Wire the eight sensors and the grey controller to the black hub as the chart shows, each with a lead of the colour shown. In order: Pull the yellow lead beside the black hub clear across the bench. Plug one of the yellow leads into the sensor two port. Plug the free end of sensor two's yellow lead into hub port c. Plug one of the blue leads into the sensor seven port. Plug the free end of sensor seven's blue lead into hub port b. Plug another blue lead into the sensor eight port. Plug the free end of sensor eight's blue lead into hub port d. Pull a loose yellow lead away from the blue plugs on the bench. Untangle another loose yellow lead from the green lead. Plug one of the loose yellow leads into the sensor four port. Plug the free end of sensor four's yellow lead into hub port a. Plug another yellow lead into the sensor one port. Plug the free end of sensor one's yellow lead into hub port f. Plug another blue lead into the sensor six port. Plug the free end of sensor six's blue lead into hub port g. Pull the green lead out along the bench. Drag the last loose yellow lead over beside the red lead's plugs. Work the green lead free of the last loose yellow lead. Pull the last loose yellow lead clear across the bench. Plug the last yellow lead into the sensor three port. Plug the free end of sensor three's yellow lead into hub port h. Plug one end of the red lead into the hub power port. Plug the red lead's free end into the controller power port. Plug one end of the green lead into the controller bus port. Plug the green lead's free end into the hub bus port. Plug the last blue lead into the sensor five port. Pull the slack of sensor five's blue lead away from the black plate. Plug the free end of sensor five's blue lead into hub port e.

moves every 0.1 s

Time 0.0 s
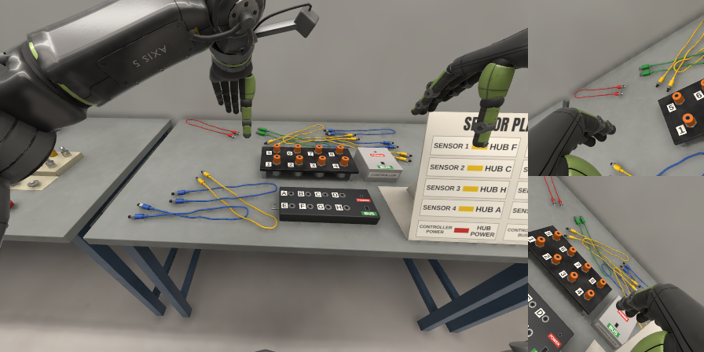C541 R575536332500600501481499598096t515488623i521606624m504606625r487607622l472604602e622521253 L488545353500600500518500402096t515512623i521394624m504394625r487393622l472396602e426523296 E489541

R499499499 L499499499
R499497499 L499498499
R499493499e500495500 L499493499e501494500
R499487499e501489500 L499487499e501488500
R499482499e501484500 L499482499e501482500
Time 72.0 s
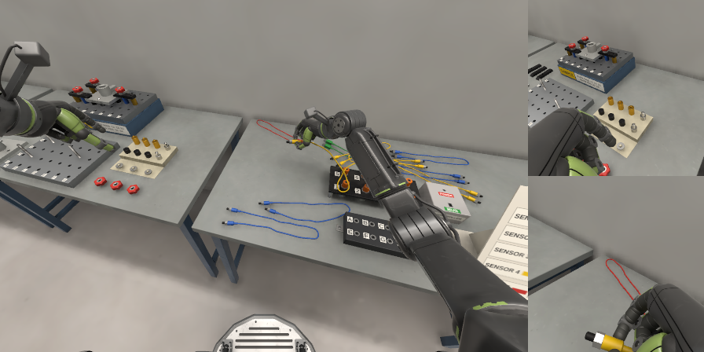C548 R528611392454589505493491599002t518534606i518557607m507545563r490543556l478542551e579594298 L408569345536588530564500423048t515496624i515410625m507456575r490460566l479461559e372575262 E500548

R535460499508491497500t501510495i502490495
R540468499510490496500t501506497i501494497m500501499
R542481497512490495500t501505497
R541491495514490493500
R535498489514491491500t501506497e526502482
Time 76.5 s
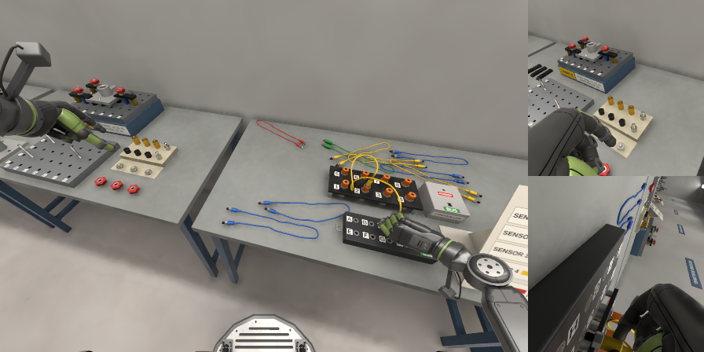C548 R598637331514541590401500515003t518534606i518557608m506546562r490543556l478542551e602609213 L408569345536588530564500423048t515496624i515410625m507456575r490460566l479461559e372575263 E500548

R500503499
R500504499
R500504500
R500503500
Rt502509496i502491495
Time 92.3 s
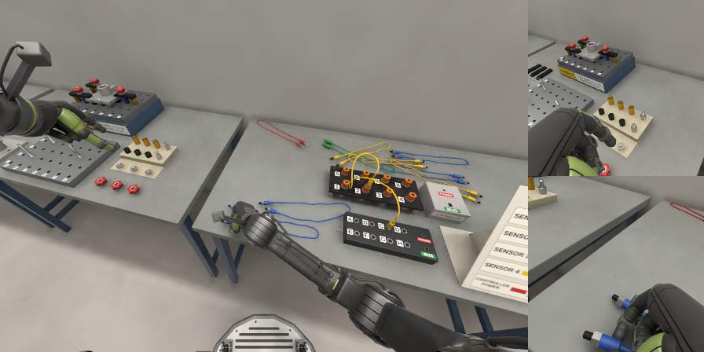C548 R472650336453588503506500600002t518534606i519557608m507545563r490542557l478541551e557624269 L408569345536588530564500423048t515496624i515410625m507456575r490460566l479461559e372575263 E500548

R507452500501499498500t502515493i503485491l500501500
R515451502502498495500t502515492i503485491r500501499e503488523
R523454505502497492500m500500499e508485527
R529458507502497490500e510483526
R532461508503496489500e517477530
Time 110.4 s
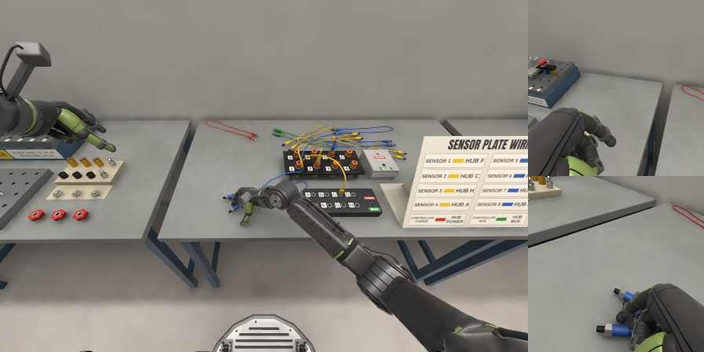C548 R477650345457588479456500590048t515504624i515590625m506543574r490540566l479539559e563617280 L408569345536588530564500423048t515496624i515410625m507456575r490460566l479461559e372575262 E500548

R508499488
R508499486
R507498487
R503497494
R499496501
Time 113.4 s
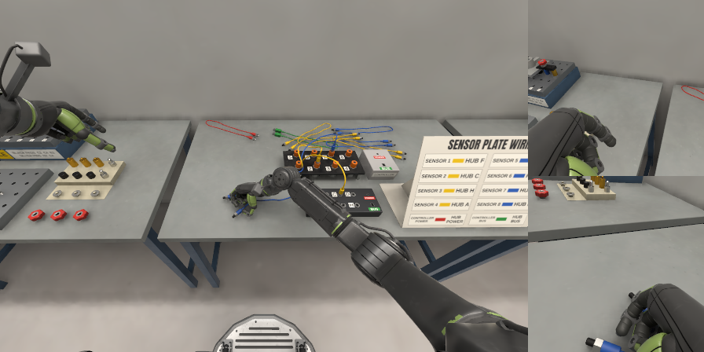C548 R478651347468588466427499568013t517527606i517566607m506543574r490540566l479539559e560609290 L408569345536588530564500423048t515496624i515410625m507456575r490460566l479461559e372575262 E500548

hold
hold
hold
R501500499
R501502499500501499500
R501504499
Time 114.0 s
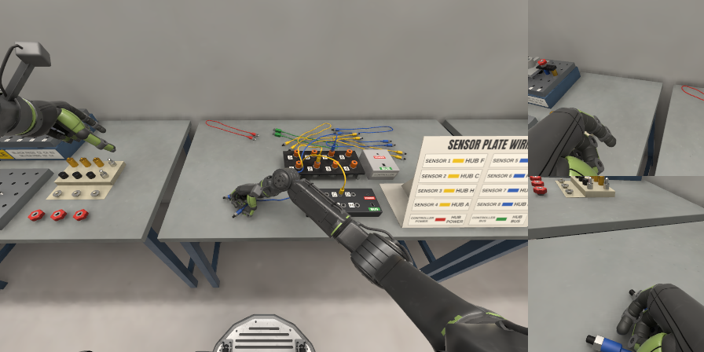C548 R478652347468588466427500569013t517527607i517567608m506543574r490540566l479539560e560609290 L408569345536588530564500423048t515496624i515410625m507456575r490460566l479461559e372575262 E500548

R500504499
R500504499
R501504499
R501504499
R501505499
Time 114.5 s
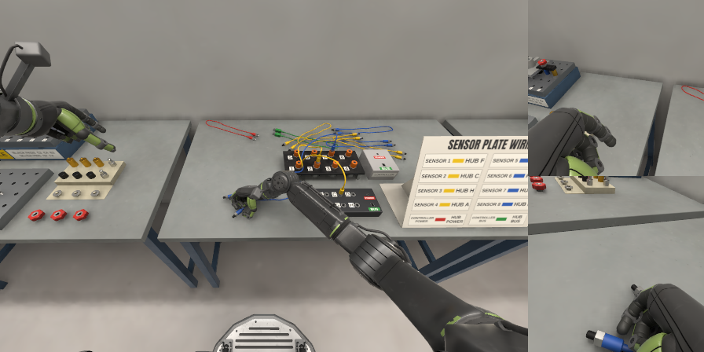C548 R478655347468589466427500569013t517527607i517567608m506543574r490540566l479539560e559610290 L408569345536588530564500423048t515496624i515410625m507456575r490460566l479461559e372575262 E500548

R501505499
R501499499
hold
hold
hold
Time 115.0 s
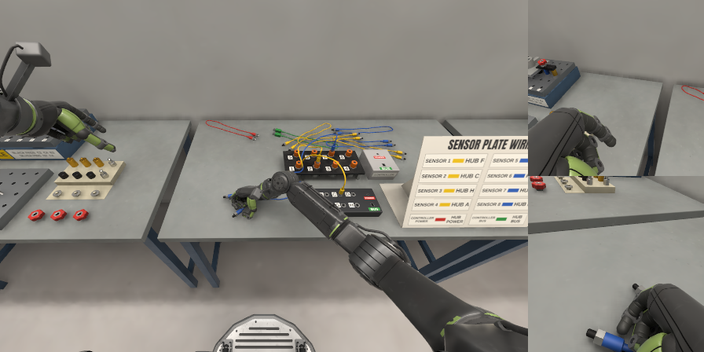C548 R478655347468589466427500569013t517527606i517567608m506543574r490540566l479539560e559610289 L408569345536588530564500423048t515496624i515410625m507456575r490460566l479461559e372575262 E500548

hold
hold
Rt500499500
Rt500505500i501495500
hold
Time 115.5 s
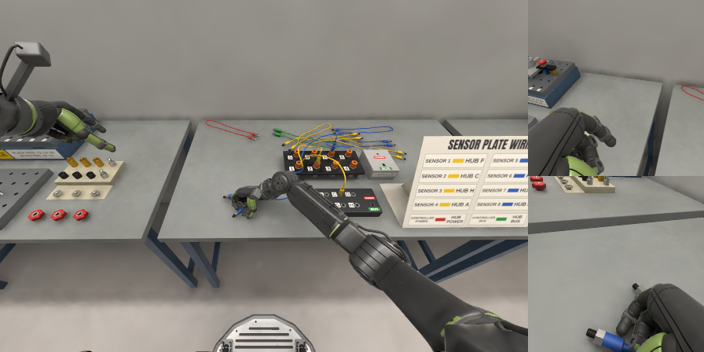C548 R478655347468589466427500569010t518529606i518565608m506543574r490540566l479539560e559610290 L408569345536588530564500423048t515496624i515410625m507456575r490460566l479461559e372575262 E500548

Rt500504500i501495500
Rt500502500i500495500
Ri500495500
Rt500502500i500495500
Rt500503500i500499500
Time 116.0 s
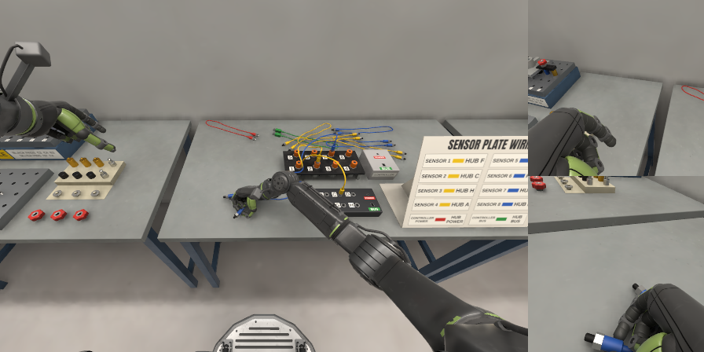C548 R478655347468589466427500569004t518533607i518559608m506543574r490540566l479539560e559610290 L408569345536588530564500423048t515496624i515410625m507456575r490460566l479461559e372575262 E500548

R501500499t500501499i500497499r500500499l500500499
Rt500504498i501495498m500500498r500500497l500500498
Rt500506497i501493496m500500497l501500497
Rm500500497r500500497
R501501499i501493497m500500497r500500497l501501497
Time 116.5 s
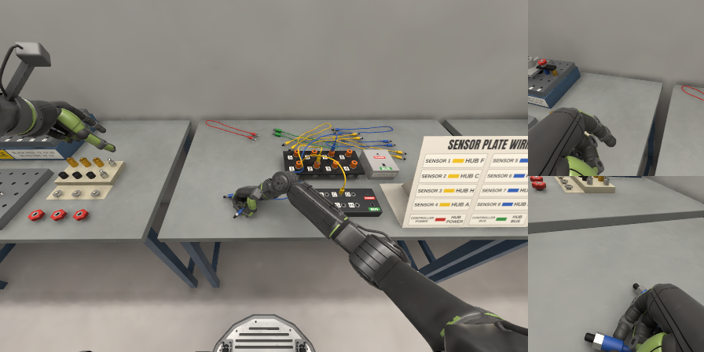C548 R478656347468589466427500569002t518534606i518558607m506543571r490540563l479539557e559610290 L408569345536588530564500423048t515496624i515410625m507456575r490460566l479461559e372575262 E500548

Rt500504498i501495498m500500497r500500497
Rm500500497r500500497l500500498
Rt500505498i501494498m500500497r500500497l500500498
Rt500506497i501493497m500500497l500500498
Rm500500497r500501498l500501498
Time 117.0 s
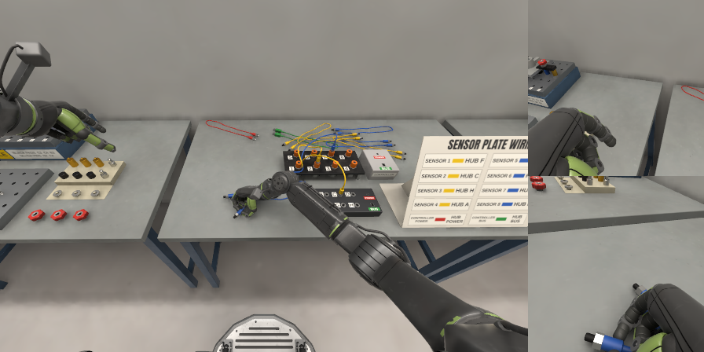C548 R478656347468589466427500569002t518534606i518557608m506543566r490540559l479540553e559610290 L408569345536588530564500423048t515496624i515410625m507456575r490460566l479461559e372575262 E500548

R501500498m500500497r500501498l500501498
Rm500501498
hold
Rm500501499r499501499l500501499
R502497500t501508497i502491496
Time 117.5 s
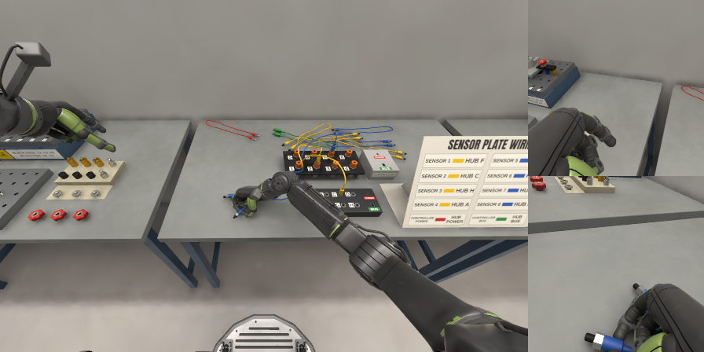C548 R478655347468589466427500569002t518534606i518557608m506544563r490541556l478542551e559610289 L408569345536588530564500423048t515496624i515410625m507456575r490460566l479461559e372575262 E500548

R507486503t502513494i503487493r500502500l500500501
R513473507t501513493l501500500
R521464513t501509496i502491496r500501499
R528460517t501507497i502492497l500500499
R530457515503499498500
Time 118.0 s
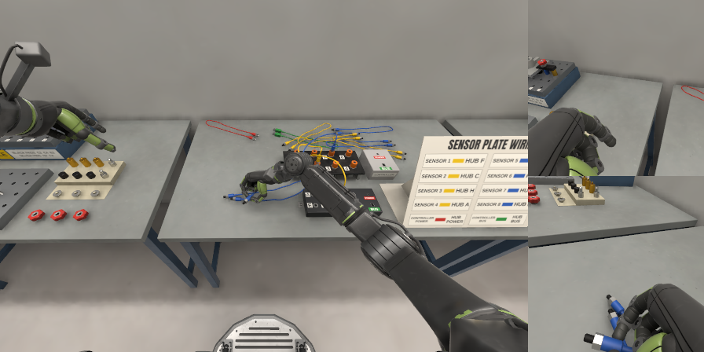C548 R488639353468589467428500569002t518534606i519557609m506545563r490543556l478542551e565605293 L408569345536588530564500423048t515496624i515410625m507456575r490460566l479461559e372575262 E500548

R528455512505499496500t500508496i501492495
R526453508507499494500t501509496i501491495
R524451504510498493500t501511495i501489494
R523450502512498491500t501512494i502488493
R523452501512498490500t501514493i502487492
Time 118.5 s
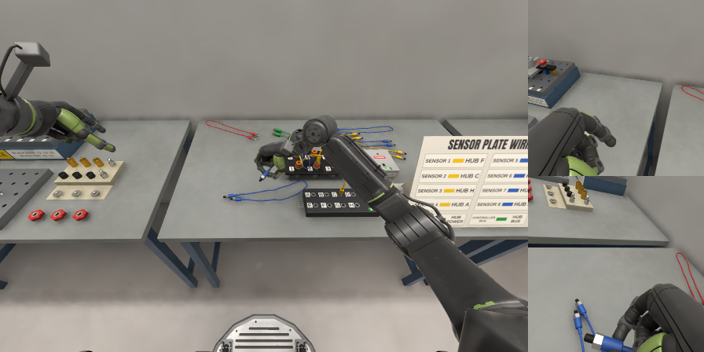C548 R502613358482597483426498567002t518534606i519557608m506545563r490543556l478542551e576595298 L408569345536588530564500423048t515496624i515410625m507456575r490460566l479461559e372575262 E500548

R523456500513498490500t501515492i503485491
R524462499514498490500t502517491i502484490
R525472499515498489500
R525481500515498489500
R525490500514497489500
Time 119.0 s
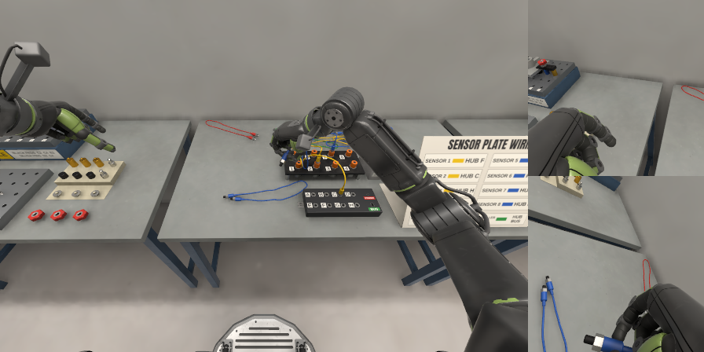C548 R516598359502599510423495563002t516534607i519556608m506545563r490543556l478542551e586585300 L408569345536588530564500423048t515496624i515410625m507456575r490460566l479461559e372575262 E500548

R525496500514497489500
R525500500515498489500t502514492i502487492
R525501499515498489500t502510495i501491495m500501499r500501500
R525501499515498489500t502508496i501492496
R525501500515498489500t502509496
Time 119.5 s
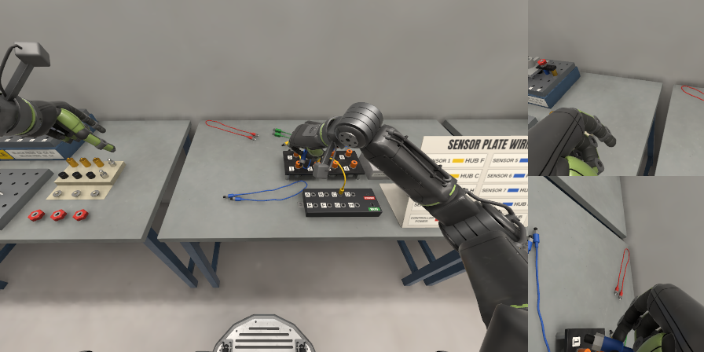C548 R530598361522590538419495558003t517534607i519556608m506546562r490543556l478542551e596584294 L408569345536588530564500423048t515496624i515410625m507456575r490460566l479461559e372575262 E500548

R526502500515498489500t501508496
R526504500515498490500m500500501
R525507500514498490500
R525510500515498489500
R526515501515498489500
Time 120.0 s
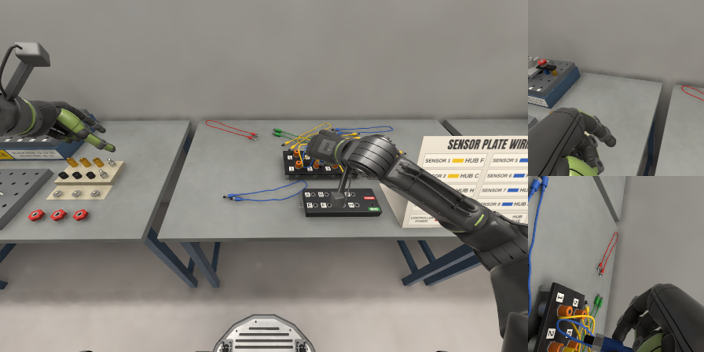C548 R544601362537570562416497554003t517534607i519556608m506546563r490543556l478542551e607586283 L408569345536588530564500423048t515496624i515410625m507456575r490460566l479461559e372575262 E500548

R526519501515498489500
R526523501515498489500
R525529501515498490500
R521539501512498492500
R515544500509499494500t501509495
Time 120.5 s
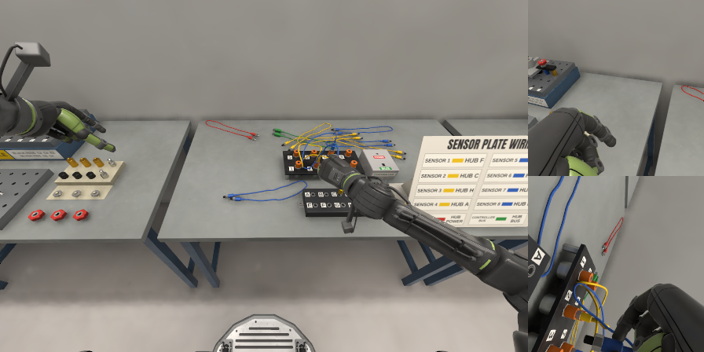C548 R557617364545545577413500550003t517534607i519556608m506546563r490543556l478542551e614591268 L408569345536588530564500423048t515496624i515410625m507456575r490460566l479461559e372575262 E500548

R508538499505499496500
R502527499t500508496e495511493
R500513499e497505498
R500503499e499501500
Re500500501
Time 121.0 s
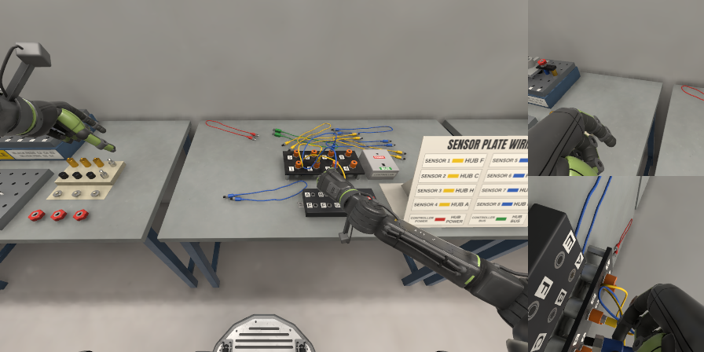C548 R558627364545541579413501549003t516534607i519556608m506546563r490543556l478542551e612597263 L408569345536588530564500423048t515496624i515410625m507456575r490460566l479461559e372575262 E500548

R501499499
R500502499
R496513500
R492523501
R493520501
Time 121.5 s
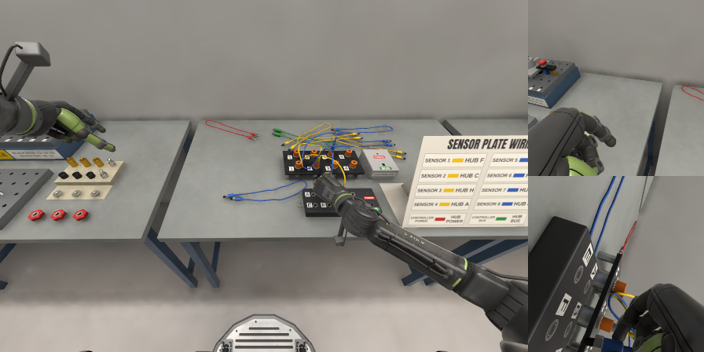C548 R555634364545542579413501549003t516534607i519556608m506546563r490543556l478542551e609600263 L408569345536588530564500423048t515496624i515410625m507456575r490460566l479461559e372575262 E500548

R498512500
R501505499
hold
hold
R500501499
R499502499
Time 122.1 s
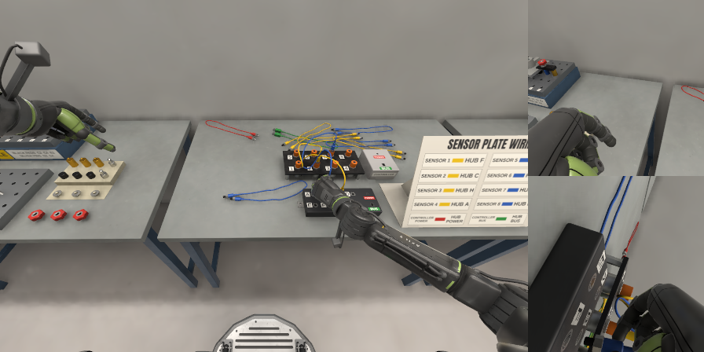C548 R555637364545541579413501549003t516534607i519556608m506546563r490543556l478542551e608602262 L408569345536588530564500423048t515496624i515410625m507456575r490460566l479461559e372575262 E500548

R499503499
R500503499
R501504499
R501504499
hold
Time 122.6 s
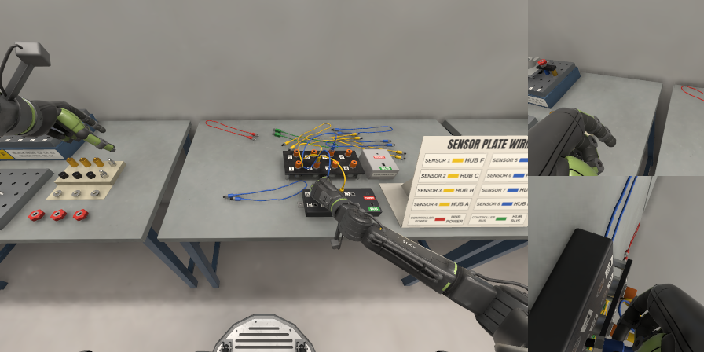C548 R555639364545541579413501549003t515534607i519556608m506546563r490543556l478542551e607604262 L408569345536588530564500423048t515496624i515410625m507456575r490460566l479461559e372575263 E500548

Rt502510495i502490495
Rt502512494i502489494
Rt503513493i502488493
Rt503514492i501487492
R503501497t504520488i503482488
